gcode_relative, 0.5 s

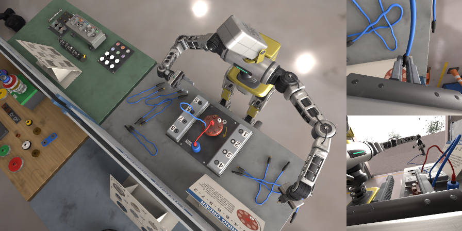R 338 -202 286, -5 100 5, 100 5 0, 51. L 519 546 175, 25 -2 -97, 38 92 8, 10. Base. Camera 766 306 1539, -17 -34 -92, -64 75 -16

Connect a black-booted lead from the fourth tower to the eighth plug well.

T2 G91 G1 X-20.2 Y-17.5 Z92.3 A7.5 B8.7 C-29.0 S0.2
